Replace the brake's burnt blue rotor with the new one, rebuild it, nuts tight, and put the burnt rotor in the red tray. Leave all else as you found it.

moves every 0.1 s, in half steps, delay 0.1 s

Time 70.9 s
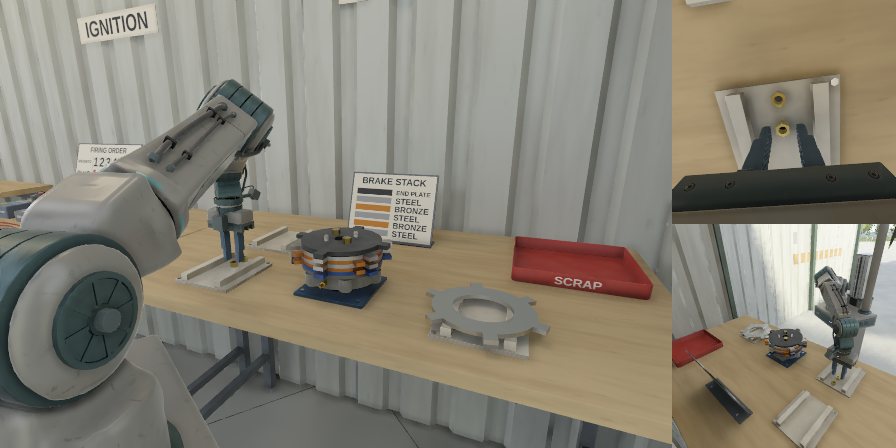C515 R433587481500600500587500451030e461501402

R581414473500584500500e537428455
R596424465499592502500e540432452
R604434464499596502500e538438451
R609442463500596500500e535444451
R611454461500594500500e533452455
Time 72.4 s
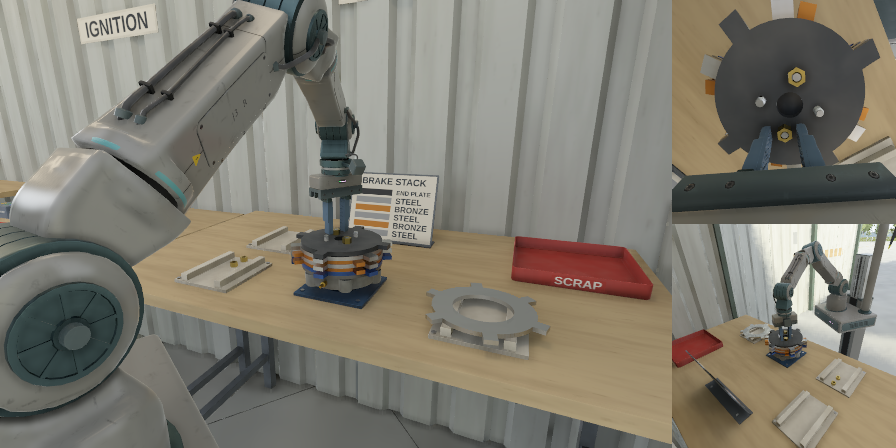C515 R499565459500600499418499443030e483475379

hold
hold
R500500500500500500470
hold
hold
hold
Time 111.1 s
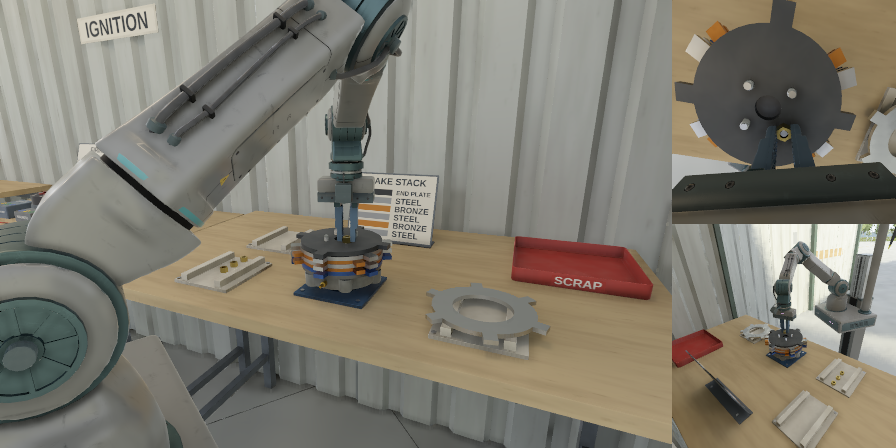C515 R504564443500600499600500506016e507478360

R502500504502376501500
R499500504502376501500
R499500504501376498500e529534496
R501500503503376499500
R501500503502376501500
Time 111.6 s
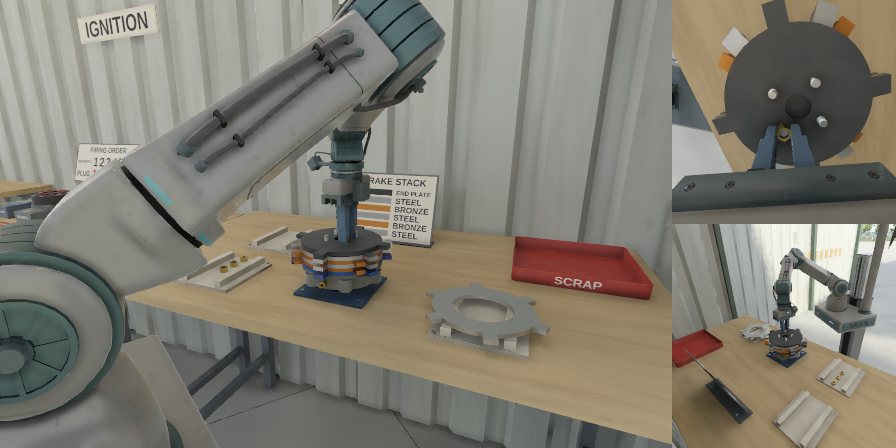C515 R504564443500600499537501593016e515487358

R501500503502376501500e524536497
R499500502500376500500
R499500502500376500500e520534499
R499500502500378500500
R500500500502386501500e517532500
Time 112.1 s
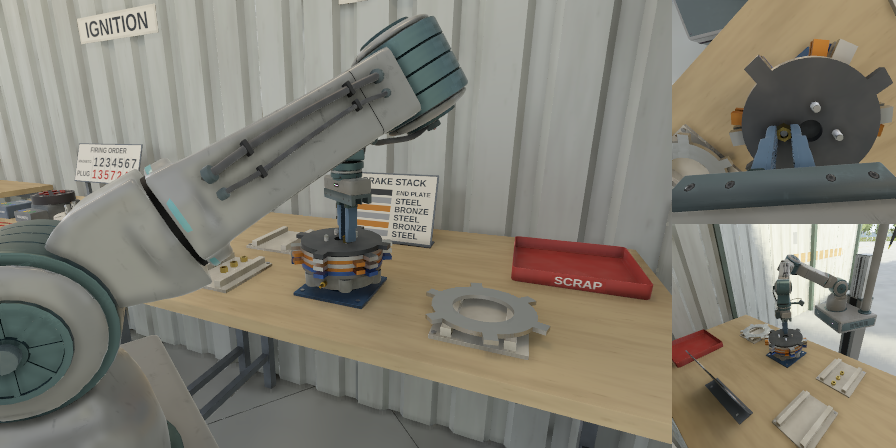C515 R504564444500600499440501580016e519493358

R500500500502428501500
R500500500500472500500
hold
hold
R500500500500552500514
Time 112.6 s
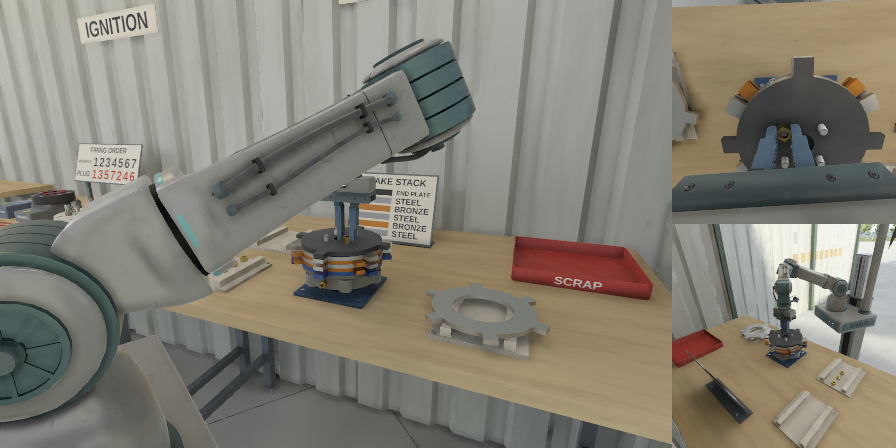C515 R504564444500600500407500537016e521497358

R500500500500602500500e490478501
R500500500500620500500
R500500500500620500500
R500500500500620500500e482472502
R500498500502620501500
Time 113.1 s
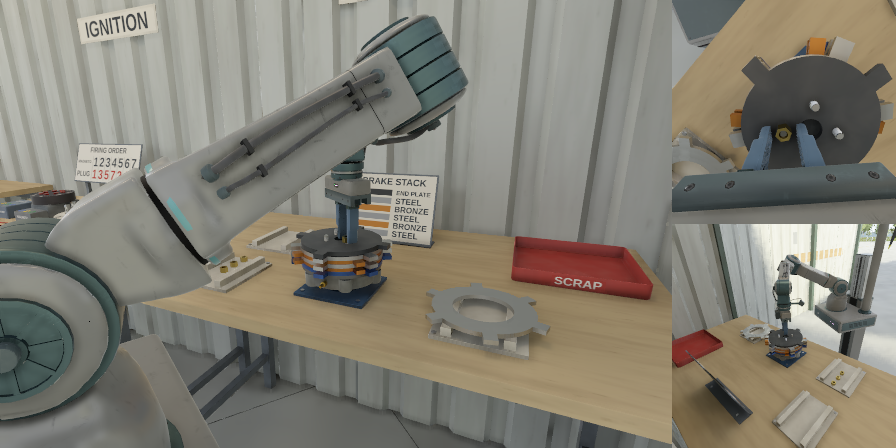C515 R504565444500600500463500593030e518491358

R500500500500622500500
R500498500500622500500e475468505
R499498502500620500500
R500500500500620500500
R500500500500622500500e475472505
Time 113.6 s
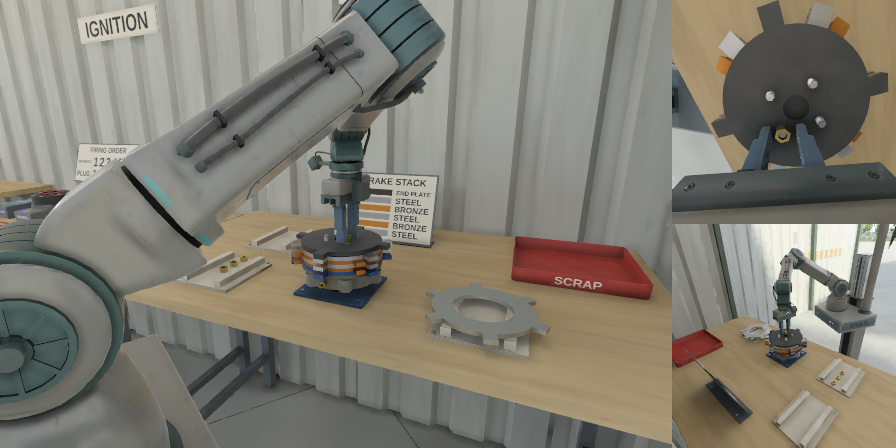C515 R504564444500600500575500566030e510481360

R500500500502622501500
R501500498502620501500
R498498499499620502500
R498498499499620502500e470480509
R502500501500620500500
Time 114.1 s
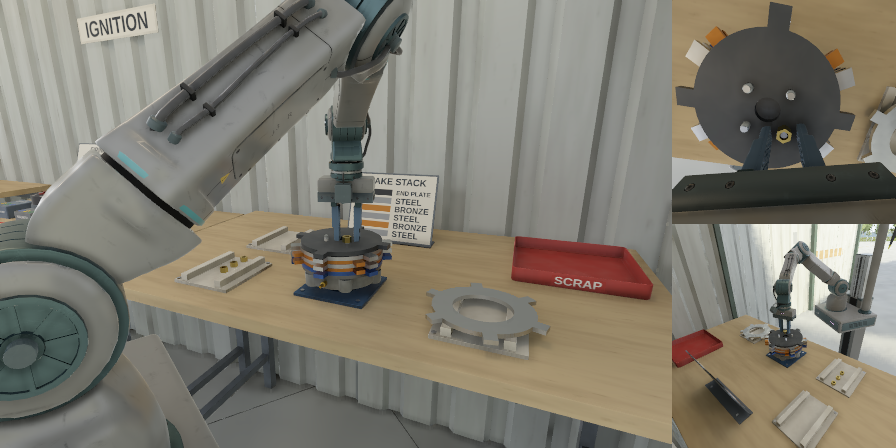C515 R504564444500600500596500471030e503475361

R501500498500620500500
R499498502500620500500e469478510
R500500500500622500500
R501500498500622500500
R498500499500620500500
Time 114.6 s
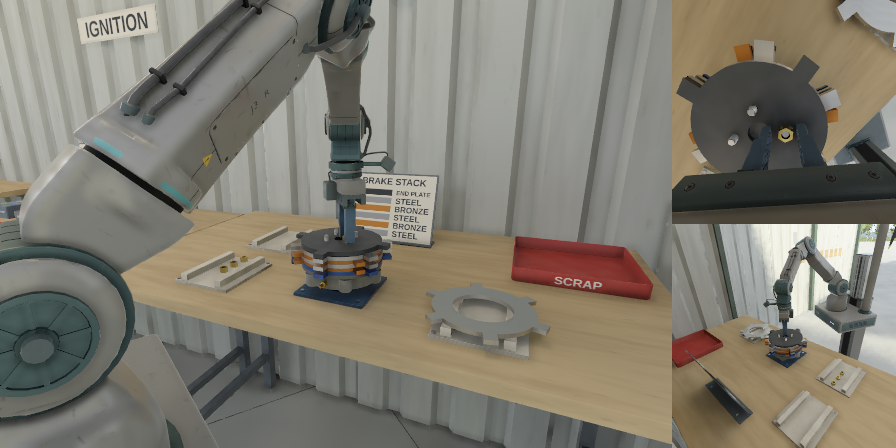C515 R504565444500600500503500400030e493469365

R499500502502616501500e472490510
R500500500502602501500
R501500498500582500470
R500498500500548500500
hold
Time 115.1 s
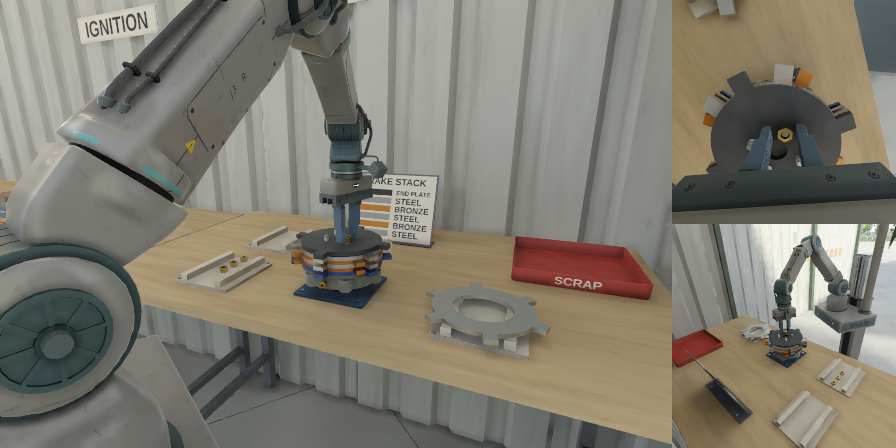C515 R504564443500600500426500433017e487466367

hold
R502500501500490500500
R502500501500448500500
R502500501500404500500e531510490
R502498501500382500500
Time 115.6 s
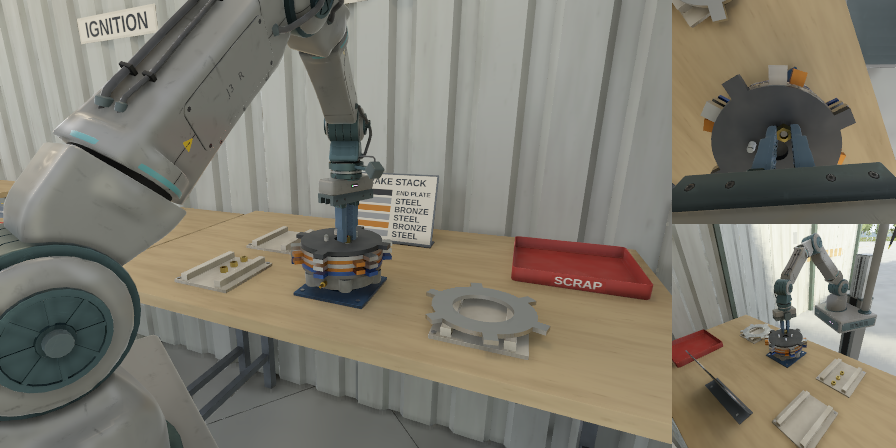C515 R504564443500600500438499421016e489467366

R502498501501376498500
R502498501501376498500e538518487
R501498503500376500500
R502498504500376500500
R502498504502376501500
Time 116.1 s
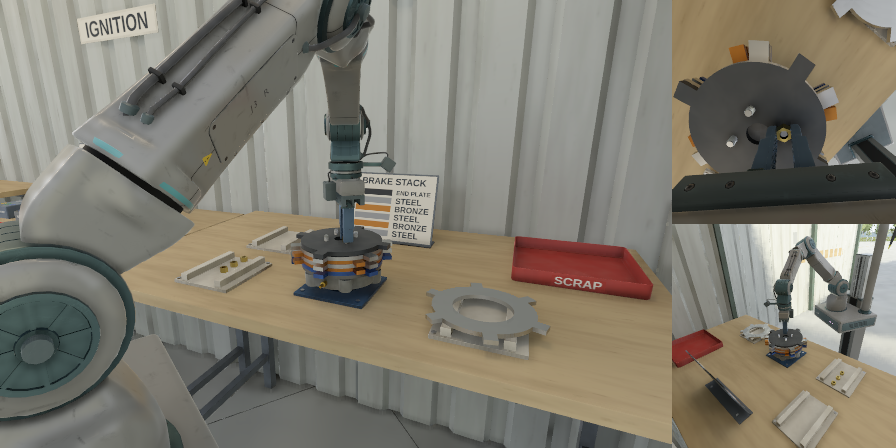C515 R504564443500600499544499410016e498472363

R502498504502376501500e538526487
R502498504503376499500
R502498504503376499500e537528488
R502498504503378499500
R501498503503378499500
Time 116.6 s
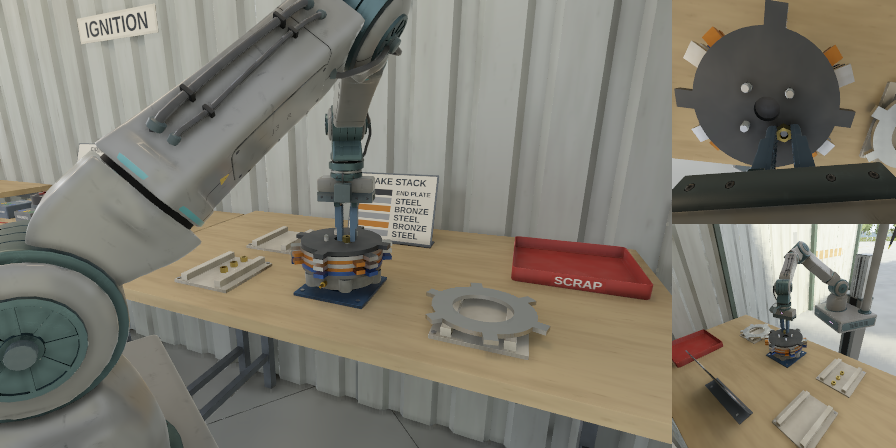C515 R504564443500600499600500501016e507478360

R501498503501376498500e532532492
R501498503500376500500
R501498503502376501500
R501500503502376501500e528534495
R501500503502376501500
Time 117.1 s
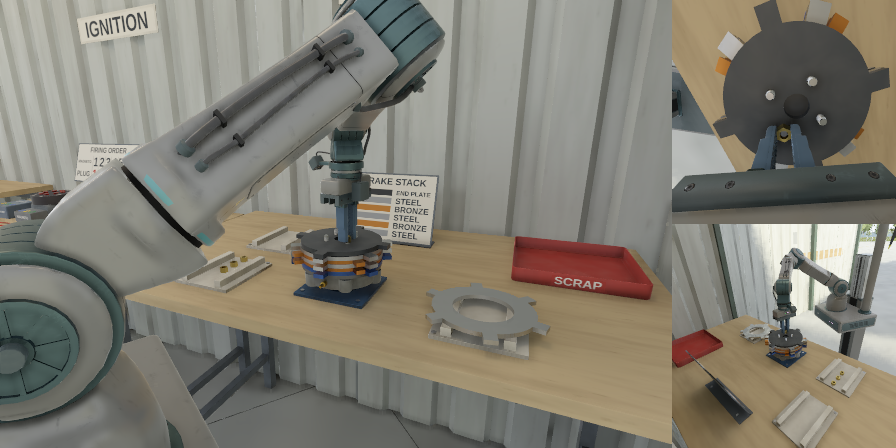C515 R504564443500600499542501591016e514486359

R501500503502376501500e525534495
R501500503502378501500
R501500503502378501500e522536496
R501500503502384501500
R501500503502426501500
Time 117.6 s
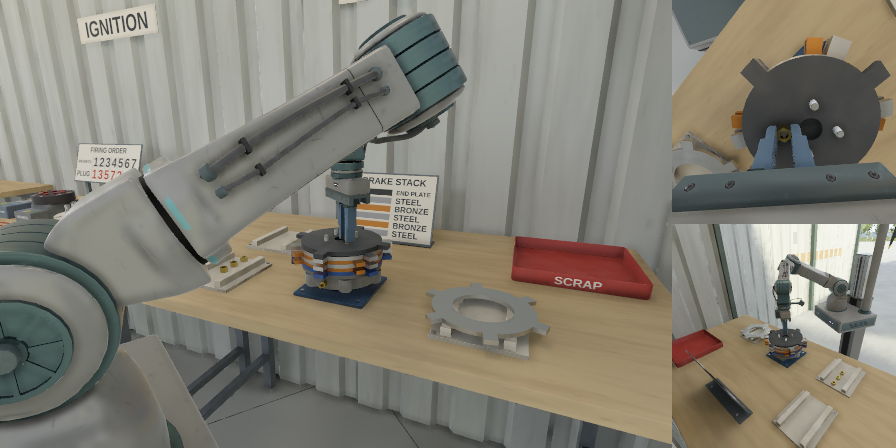C515 R504564444500600499437500578016e519494358

R502500501503472499500
hold
R502500501500498500500
hold
hold
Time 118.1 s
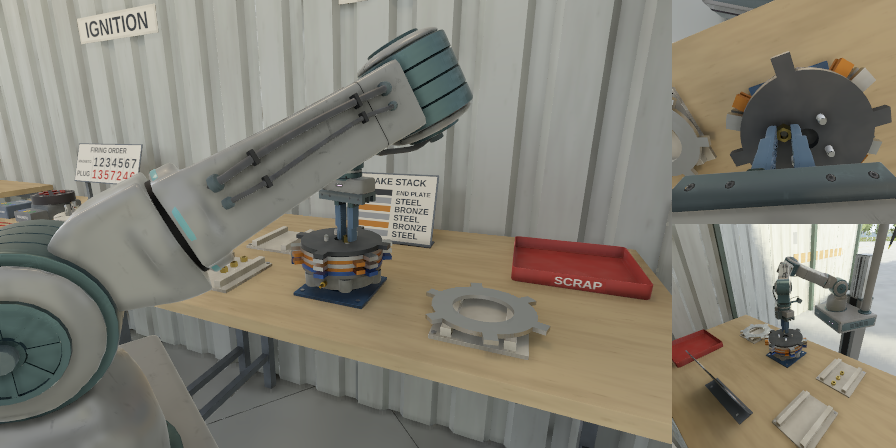C515 R504564444500600499422500562016e520495358

R499500502500550500514e497494501
R499500502500600500500
R500500500500618500500
R501498498500620500500e481468499
R500498500500622500500
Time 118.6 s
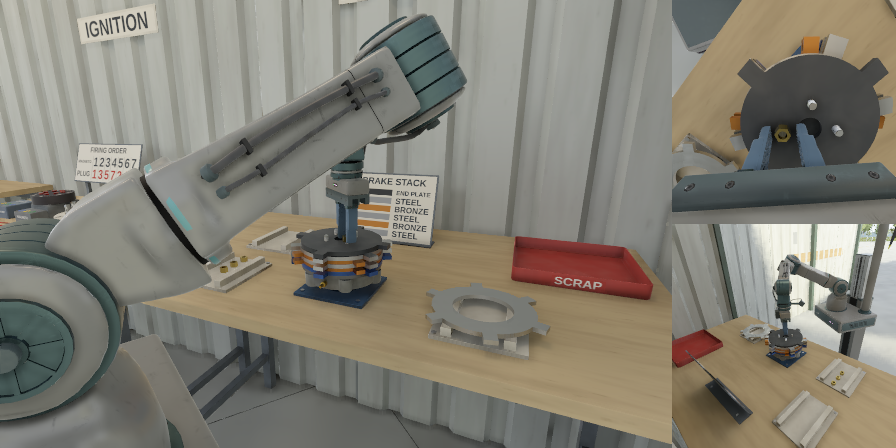C515 R504564444500600500479500598030e517489358

R500500500500622500500e479472503
R500498500500620500500
R500500500500620500500
R500498500500620500500e474470507
R500500500500622500500
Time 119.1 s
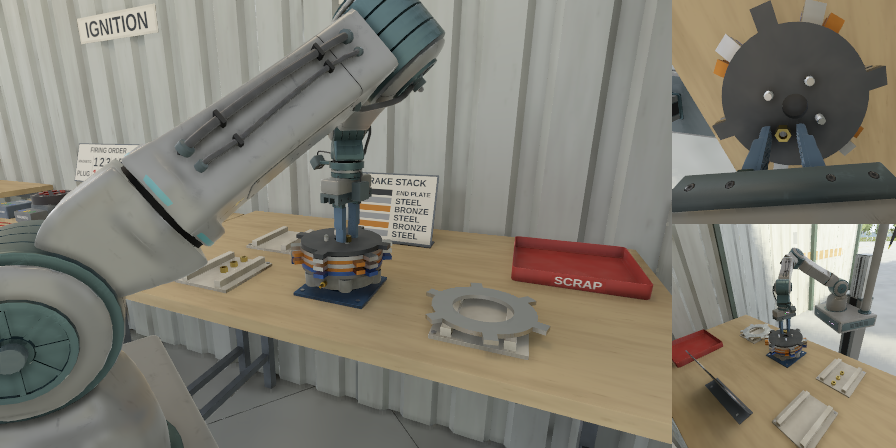C515 R504564444500600500579500561030e510481359

R501500498500622500500
R500500500500620500500e471474507
R499498502500620500500
R500500500500620500500
R500498500500620500500e470478509
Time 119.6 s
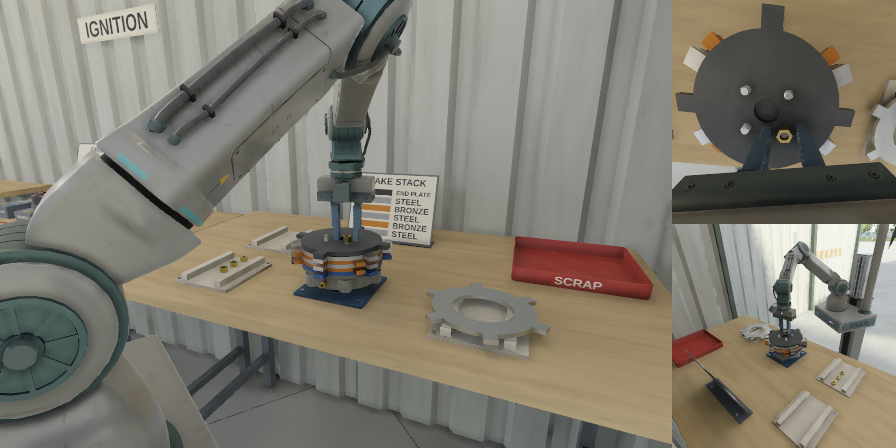C515 R504564444500600500589500455030e501474362

R500500500500620500500
R503500499502622501500
R498500499502622501500
R498498499500620500500e469486510
R500500500499620502500
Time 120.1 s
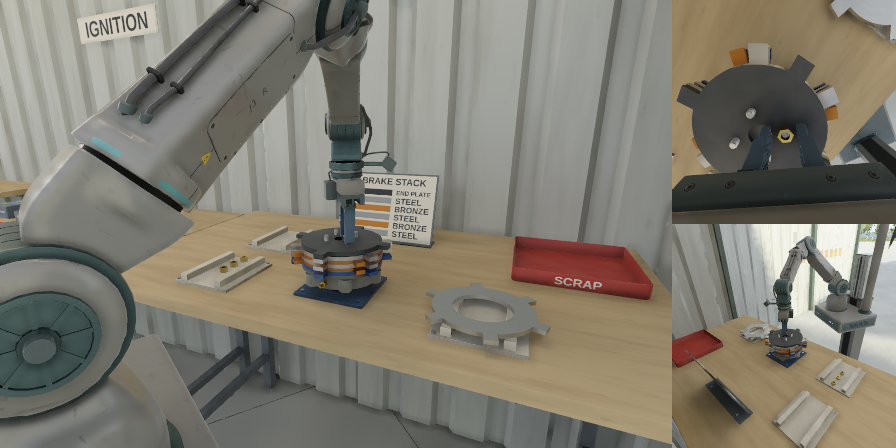C515 R504564444500600500508500400030e494469364

R500500500500620500500
R500498500500618500500
R498500499500602500500e477490509
R502500501500582500470
R502500501500546500500
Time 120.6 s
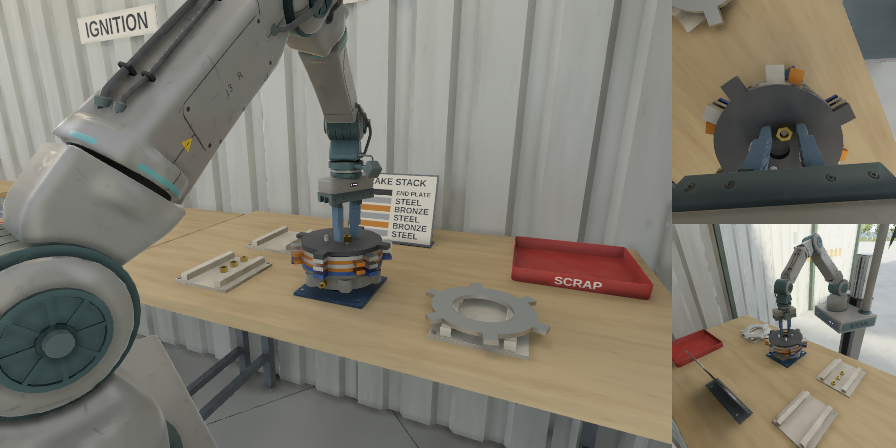C515 R504564444500600500417500445030e486466367

R500500500500516500500
hold
R502500501501490498500
R502500501501448498500
R502500501500404500500
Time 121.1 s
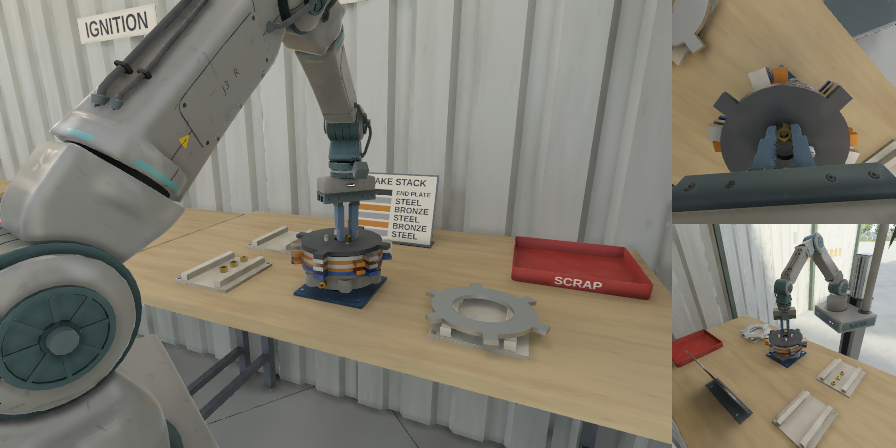C515 R504564444500600500410500457016e485466367

R502500501500382500500e534512485
R502500501500378500500
R502500501500378500500
R503500502502376501500e536516486
R503500502502376501500
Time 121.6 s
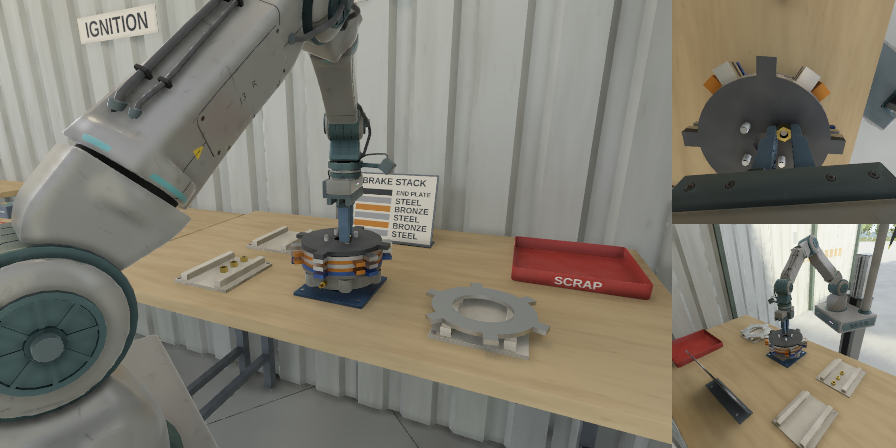C515 R504564443500600499483499401016e492469365

R503500502501376498500e538520487
R503500502501376498500
R502500504503378499500
R502500504503378499500e537526488
R502500504500376500500
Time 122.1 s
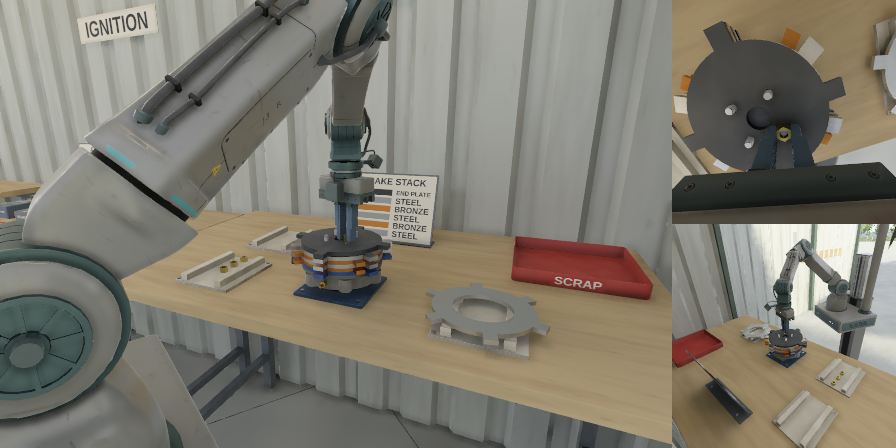C515 R504564443500600499587500451016e503475361

R502500504502376501500
R502500504503376499500e533530491
R502500504503376499500
R499500504502378501500e532534492
R499500504502378501500
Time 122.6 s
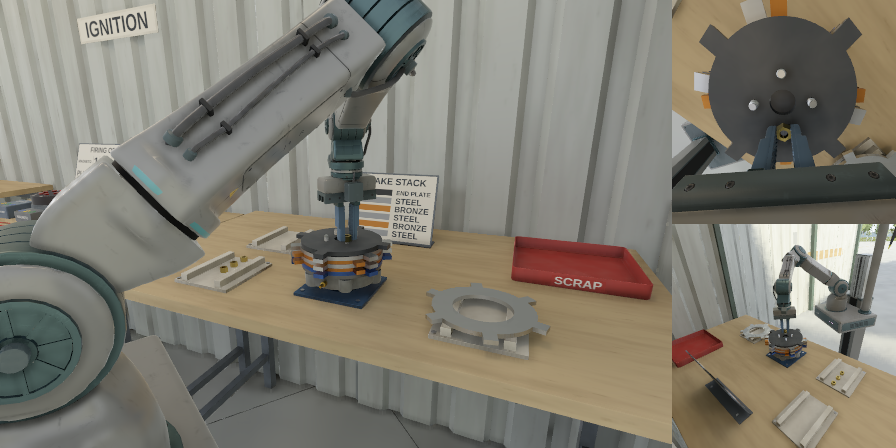C515 R504564443500600499581501558016e511483359

R499500504502376501500e528534495
R499500502503376499500
R499500502502376501500e525534495
R499500502500376500500
R499500502500386500500e521532497
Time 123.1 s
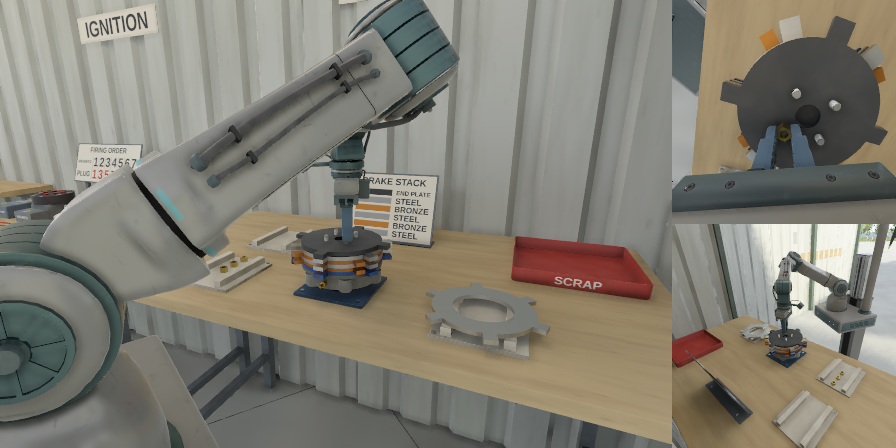C515 R504564444500600499482501598016e517491358

R497500501502428501500
hold
R498500499500496500500
hold
R498500499500500500514
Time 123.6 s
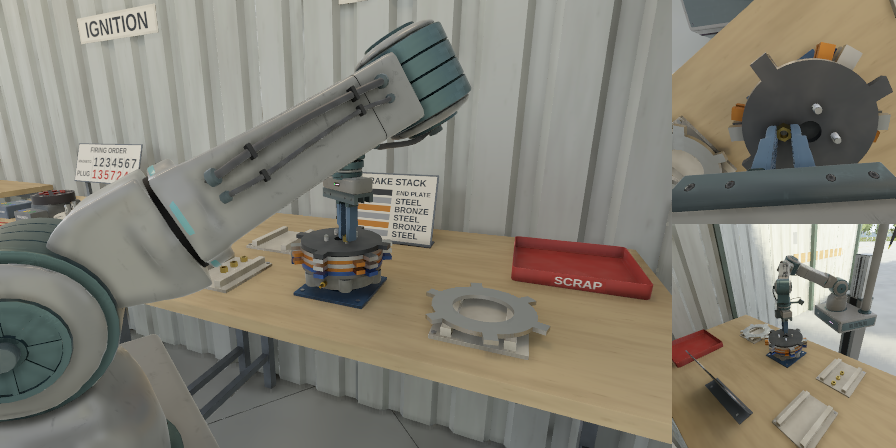C515 R504564444500600500442500582016e519493358

hold
hold
hold
R502500501500508500500
R500500500500550500500
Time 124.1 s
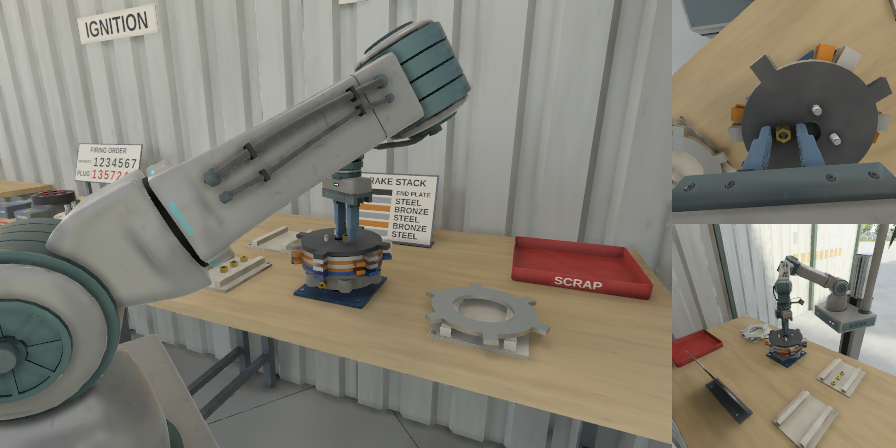C515 R504564444500600500444500583030e519493358

R500498500500596500500e487478501
R500498500500616500500
R500500500502620501500
R500500500500620500500e477470502
R500498500500622500500
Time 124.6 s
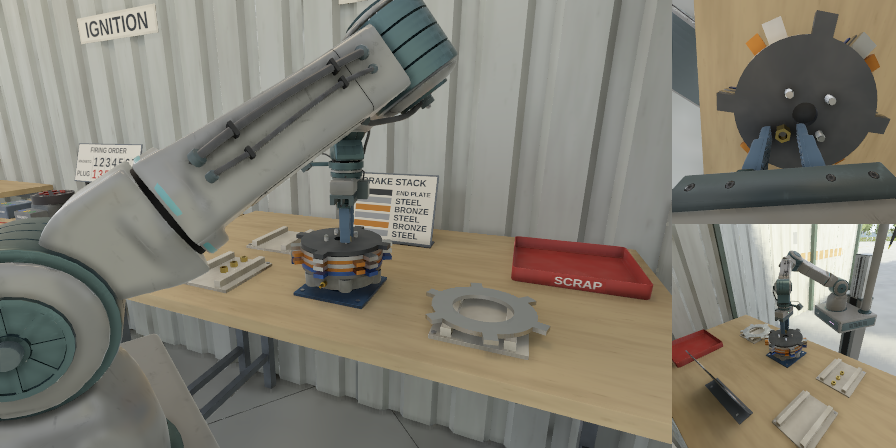C515 R504564444500600500540500592030e514486358

R500500500500622500500
R498498499500620500500e475470505
R500498500500620500500
R502500501501620503500
R500500500502622501500e471474507
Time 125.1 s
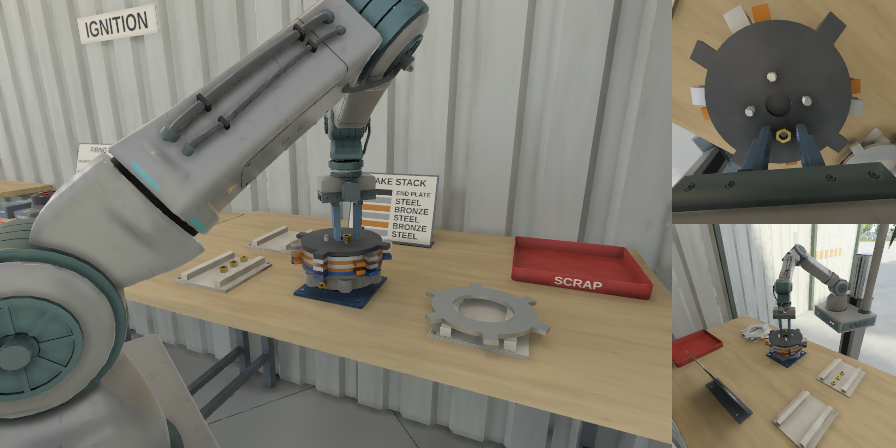C515 R504564444500600500600500503030e506478360

R498500499500622500500
R500500500500620500500
R500498500500620500500e467478509
R501498498499620502500
R501500498501620503500
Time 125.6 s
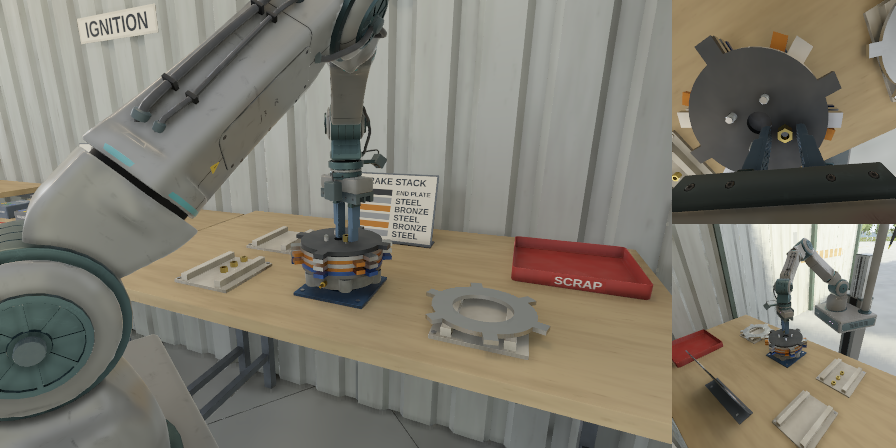C515 R504564443500600500546500411030e498471363

R499500502500620500500
R499500502500622500500e468484512
R500500500500622500500
R501500498500620500500
R500498500500620500500e469488510
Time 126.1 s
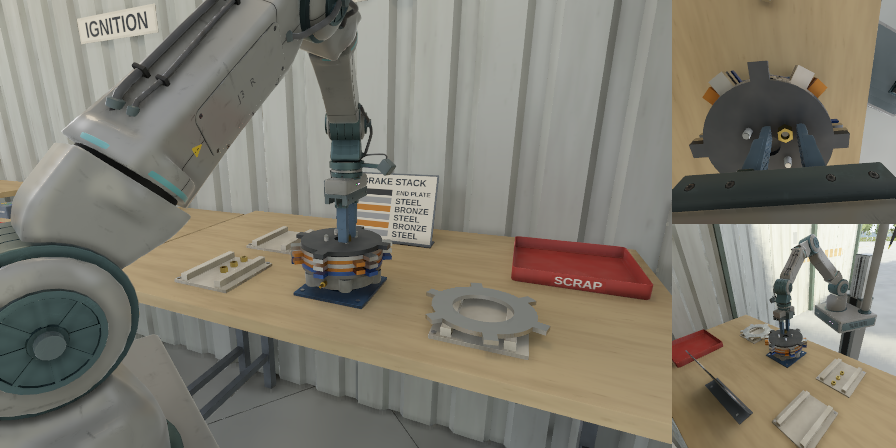C515 R504564444500600500449500414030e490468365

R500500500500618500500
R500500500500602500500
R497498501500580500470
R498500499500546500500
R501502498500516500500
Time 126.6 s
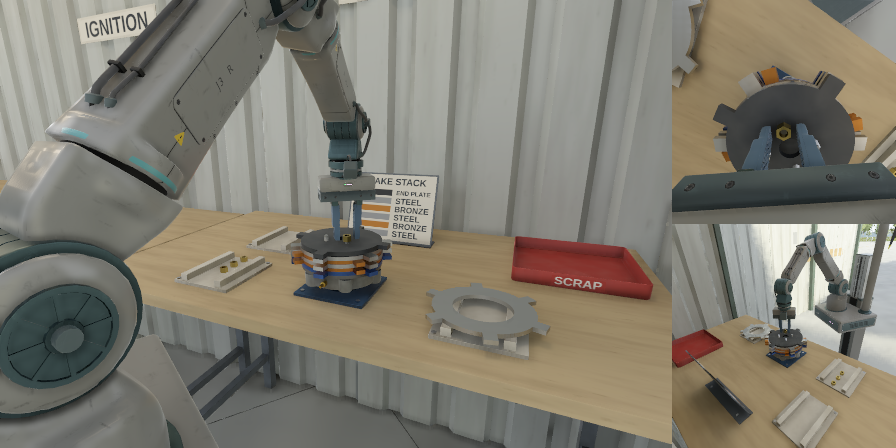C515 R504564444500600500401500490016e482465368

R501502498
R501502498500492500500
R501502498500450500500e520506492
R501502498500404500500
R501502498500382500500
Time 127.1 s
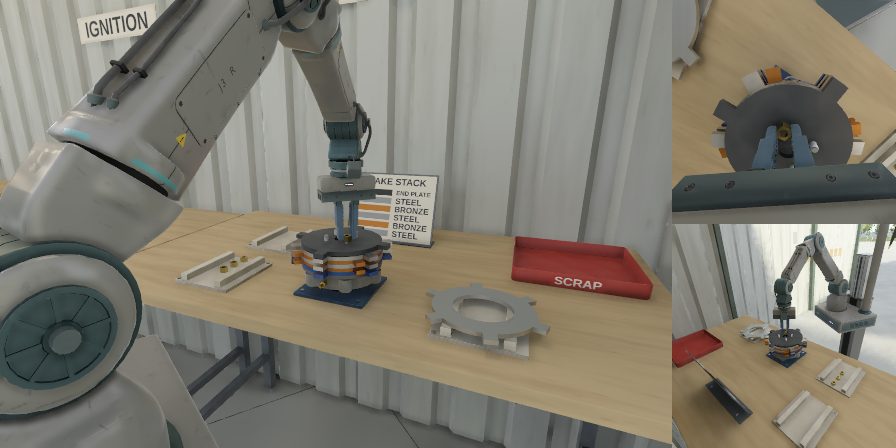C515 R504564444500600500410500457016e485466367

R503500499501378498500
R503500499501378498500e538514487
R503500499501378498500
R504500501500376500500
R504500501501376498500
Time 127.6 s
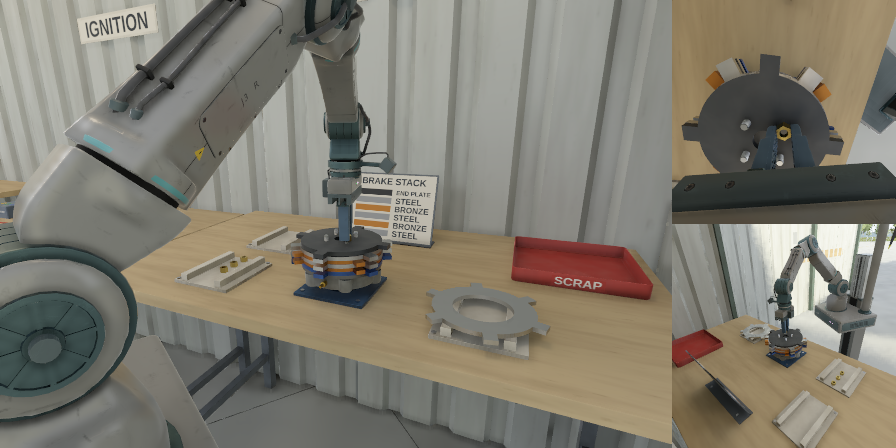C515 R504564443500600500488500401016e492468364

R505500503501378498500e539520488
R505500503501378498500
R504500505503376499500
R504500505503376499500e536528490
R504500505503378499500
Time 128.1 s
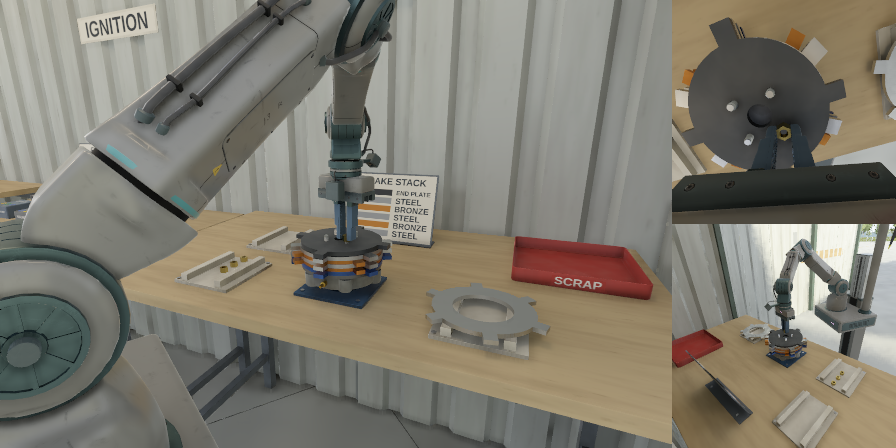C515 R504564443500600499585500447016e501473361

R504500505503378499500
R503500507501376498500e533530493
R501500506503376499500
R501500506502378501500
R501500506502380501500e528534495
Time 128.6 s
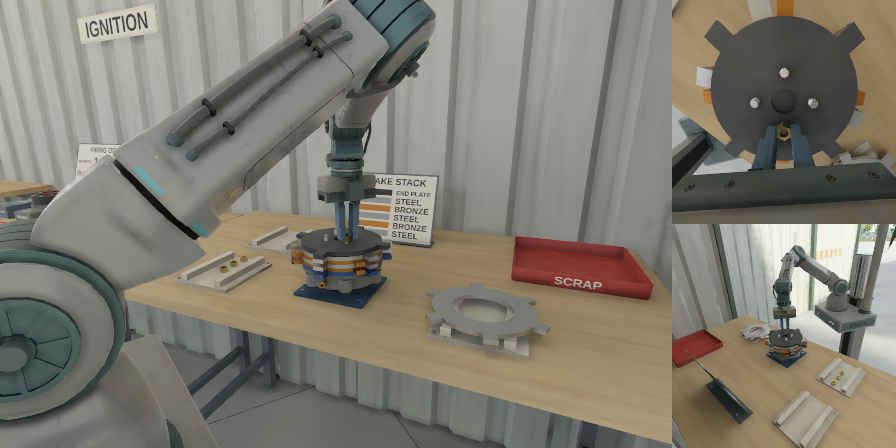C515 R504563443500600499578501562016e511482359

R499500504502392501500
R499500504502414501500
R498500503503450499500
R498500503503480499500
hold
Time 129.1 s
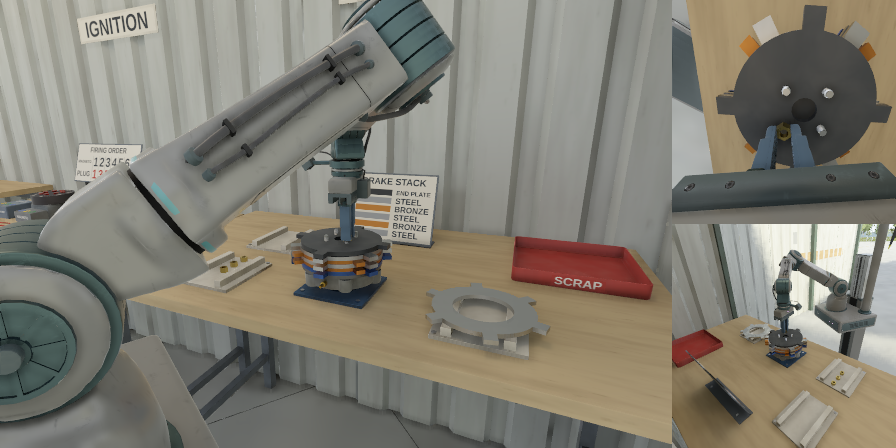C515 R504563443500600500527500596016e515486358

hold
R498500503500450500500e514520500
R498500503500402500500
R498500503502398501500
R497498501502418501500e516524498
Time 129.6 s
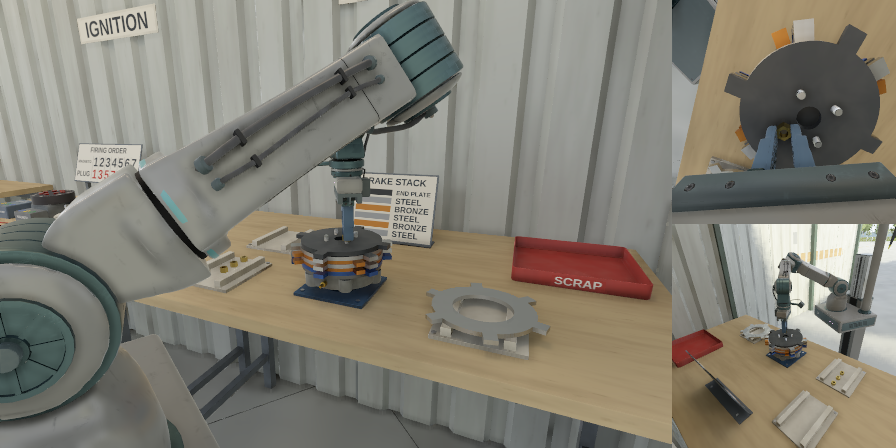C515 R504563444500600500474500597016e517490358

R497492501500454500500
R494484501
R483472503500508500500
R463464509501526503500
R430474518502554501500
